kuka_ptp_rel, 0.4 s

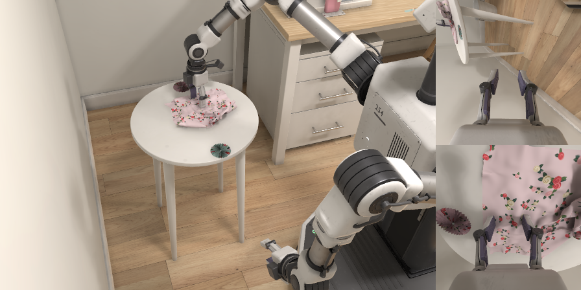R joints 139 52 88 -51 -50 -18, 497 -577 634, 0 1 -100, -28 96 1, 55. L joints 123 3 117 88 -50 -78, 484 90 621, 7 -78 -62, -14 61 -78, 40. Torso joints 378. Camera 813 688 1662, -21 -69 -70, -96 29 0

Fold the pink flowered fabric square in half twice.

R: PTP_REL {A1 4.60, A2 -0.33, A3 1.71, A4 -0.40, A5 -3.55, A6 -5.89}
R: GRIP(42.0)
L: PTP_REL {A1 -0.03, A2 0.13, A3 0.03, A4 -0.05, A5 0.03, A6 -0.08}
